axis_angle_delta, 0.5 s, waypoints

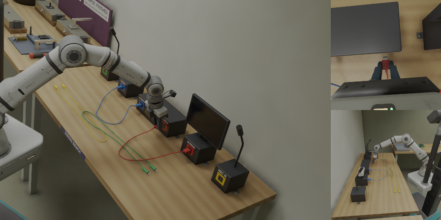R 501 544 55, 12 28 -95, 93 -38 0, 20. Base. Camera 1174 -862 1027, -37 79 -49, 84 51 20

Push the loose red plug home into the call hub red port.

position: 0.8 1.9 0.0; gripper: 1.0
base: 0.0 0.0 0.0
